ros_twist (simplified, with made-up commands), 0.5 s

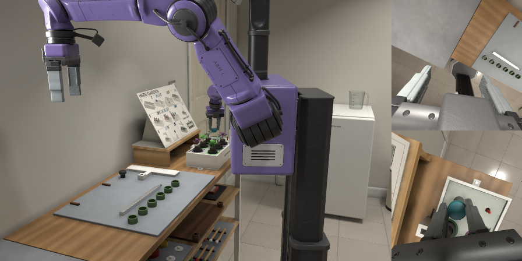R 200 -861 138, 6 -24 -97, -98 -20 -1, 33. L 544 218 484, 0 0 -100, 0 -100 0, 94. Base. Camera 154 1105 613, 7 -97 -24, -100 -7 -1

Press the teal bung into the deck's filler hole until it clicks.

right_twist: {linear: {x: 0.000, y: 0.000, z: -0.026}, angular: {x: 0.00, y: 0.00, z: 0.00}}
right_gripper: {position: 0.016}
left_twist: {linear: {x: 0.000, y: 0.000, z: 0.000}, angular: {x: 0.00, y: 0.00, z: 0.00}}
left_gripper: {position: 0.094}
cmd_vel: {linear: {x: 0.000, y: 0.000}, angular: {z: 0.000}}
